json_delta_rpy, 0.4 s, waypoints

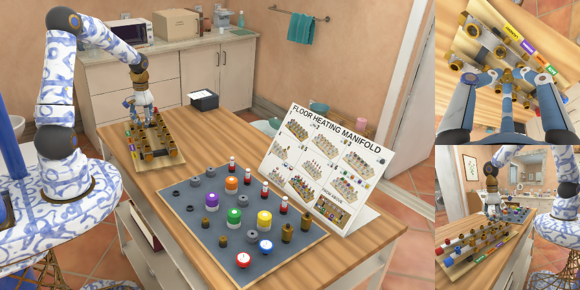R 420 245 142, -1 0 -100, 7 100 0, 18, tips 0 -17 146, 15 9 146, -14 8 147. Base. Camera -25 -960 801, 47 71 -52, 84 -55 1

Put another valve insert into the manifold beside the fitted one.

{"arm": {"position": {"x": 6.6, "y": 81.1, "z": -0.7}, "rotation": {"roll": 0.5, "pitch": -0.4, "yaw": 14.8}, "grip": 0.02, "thumb": {"thumb_x": 0.0, "thumb_y": 8.3, "thumb_z": -3.2}, "index": {"index_x": -11.0, "index_y": -6.0, "index_z": -5.0}, "middle": {"middle_x": 12.1, "middle_y": -6.9, "middle_z": -6.0}}, "base": {"forward": 0.3, "left": 0.3, "turn_left": 0.0}}
